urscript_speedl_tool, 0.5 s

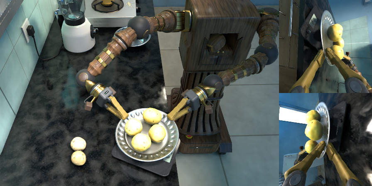R -58 753 596, 72 42 -56, -30 91 29, 2. L 123 752 591, -78 34 -53, -27 -94 -21, 2. Camera 825, 0 72 69, 100 0 0

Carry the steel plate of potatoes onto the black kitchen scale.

speedl(in_tool([0.006, 0.002, 0.008, 0.00, 0.00, 0.00]), a=5) # right
rq_move(255) # right
speedl(in_tool([0.006, -0.004, 0.007, 0.00, 0.00, 0.00]), a=5) # left
rq_move(255) # left
